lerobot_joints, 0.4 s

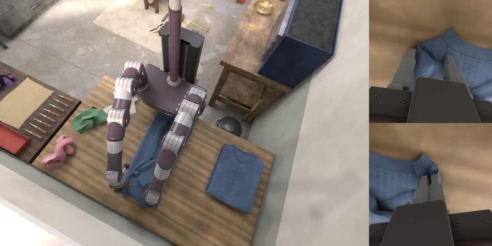R joints -21 67 12 44 0 42 0, 636 28 823, 24 9 -97, 35 -94 0, 5. L joints 3 54 23 57 9 32 -11, 633 199 817, 26 -7 -96, -3 -100 7, 47. Torso joints 677. Base. Camera 514 279 1884, -36 -10 -93, -43 90 7
{"right_j1.pos": -20.6, "right_j2.pos": 67.1, "right_j3.pos": 12.1, "right_j4.pos": 43.7, "right_j5.pos": 0.0, "right_j6.pos": 41.9, "right_j7.pos": 0.4, "right_grip.pos": 5, "left_j1.pos": 2.8, "left_j2.pos": 54.4, "left_j3.pos": 22.5, "left_j4.pos": 56.5, "left_j5.pos": 9.0, "left_j6.pos": 31.5, "left_j7.pos": -10.8, "left_grip.pos": 50, "t1.pos": 677.3, "forward.pos": 0.0, "left.pos": 0.0, "turn_left.pos": 0.0}

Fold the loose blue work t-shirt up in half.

{"right_j1.pos": -20.6, "right_j2.pos": 67.2, "right_j3.pos": 12.0, "right_j4.pos": 43.6, "right_j5.pos": 0.1, "right_j6.pos": 41.9, "right_j7.pos": 0.3, "right_grip.pos": 3, "left_j1.pos": 2.4, "left_j2.pos": 54.6, "left_j3.pos": 22.5, "left_j4.pos": 56.5, "left_j5.pos": 8.9, "left_j6.pos": 31.5, "left_j7.pos": -10.4, "left_grip.pos": 41, "t1.pos": 677.1, "forward.pos": 0.2, "left.pos": -0.1, "turn_left.pos": 0.0}
